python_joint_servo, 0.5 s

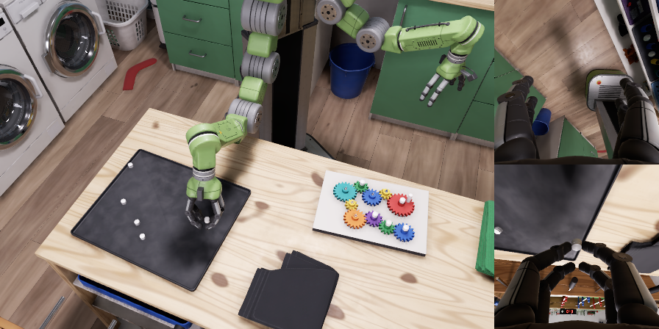R joints 53 12 33 82 137 132 31, 420 -619 115, 30 -26 -92, 65 76 -1, 13, tips 18 -14 146, 18 15 146, -18 10 145, -18 -10 145. L joints 26 -34 89 63 71 -161 136, 397 349 97, 0 0 -100, 0 -100 0, 126, tips 18 74 147, 18 -74 147, -18 -74 147, -18 74 147. Torso joints 641. Base. Camera 1037 -808 1148, -55 30 -78, 52 85 -4
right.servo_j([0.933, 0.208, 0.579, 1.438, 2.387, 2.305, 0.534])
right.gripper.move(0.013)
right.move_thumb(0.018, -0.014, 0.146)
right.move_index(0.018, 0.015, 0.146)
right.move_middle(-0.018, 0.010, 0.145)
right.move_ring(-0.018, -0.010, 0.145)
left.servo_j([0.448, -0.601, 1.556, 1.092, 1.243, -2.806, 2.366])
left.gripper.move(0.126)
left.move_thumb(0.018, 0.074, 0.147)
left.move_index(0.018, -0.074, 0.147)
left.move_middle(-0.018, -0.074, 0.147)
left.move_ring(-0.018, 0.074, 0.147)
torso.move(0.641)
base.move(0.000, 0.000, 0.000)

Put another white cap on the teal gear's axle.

right.servo_j([0.785, 0.020, 0.682, 1.584, 2.310, 2.429, 0.445])
right.gripper.move(0.000)
right.move_thumb(0.018, -0.012, 0.146)
right.move_index(0.018, 0.012, 0.146)
left.servo_j([0.449, -0.601, 1.556, 1.092, 1.243, -2.806, 2.365])
